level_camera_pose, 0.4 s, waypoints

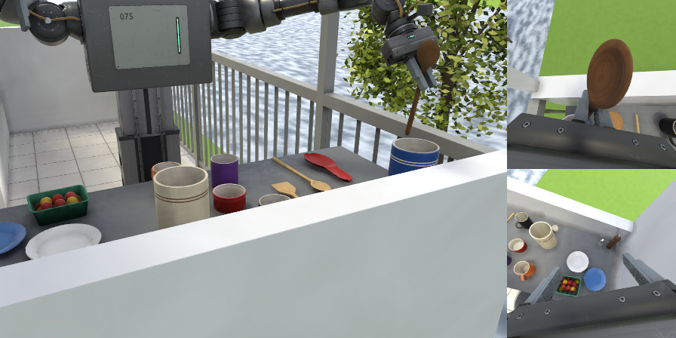R -516 66 926, 32 76 -57, -58 -31 -75, 110. L 386 208 976, 36 76 -54, -93 25 -27, 10. Camera 1396, 0 39 92, 100 0 0
R371516482532576443442469425110 L597552494536576446407525473010

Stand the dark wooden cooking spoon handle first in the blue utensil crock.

L604552495537576446407525472000
